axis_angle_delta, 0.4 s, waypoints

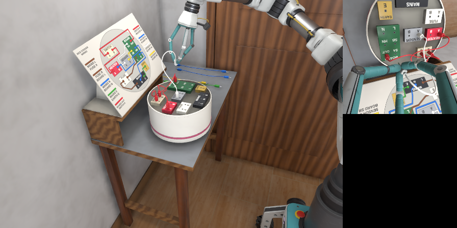R 701 -229 1022, 23 29 -93, 57 73 37, 5, tips 0 -4 197, 10 4 198, -10 5 198. Base. Camera 351 764 1553, 29 -73 -61, -94 -32 -7

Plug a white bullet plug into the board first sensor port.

position: 1.5 1.3 -6.7; rotation: 0.11 -0.17 -0.98 4.9; gripper: 0.0; thumb: 0.0 0.6 -0.2; index: -1.6 -0.7 -0.6; middle: 1.5 -0.7 -0.6
base: 0.0 0.0 0.0
